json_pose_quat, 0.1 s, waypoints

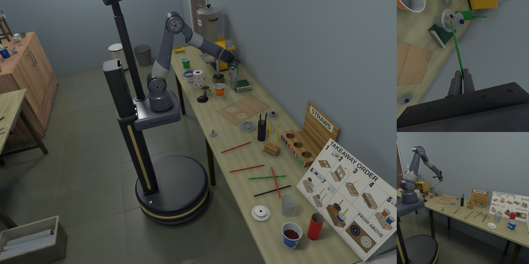R 610 88 1094, 62 52 -59, 13 68 72, 7. Base. Camera 14 -1531 1938, 13 76 -63, 96 -25 -11
{"arm": {"position": [0.610, 0.088, 1.094], "rotation": [0.277, 0.186, 0.873, 0.356], "gripper": 0.007}, "base": [0.000, 0.000, 0.000]}

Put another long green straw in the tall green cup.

{"arm": {"position": [0.616, 0.116, 1.098], "rotation": [0.284, 0.144, 0.881, 0.350], "gripper": 0.008}, "base": [0.000, 0.000, -0.001]}
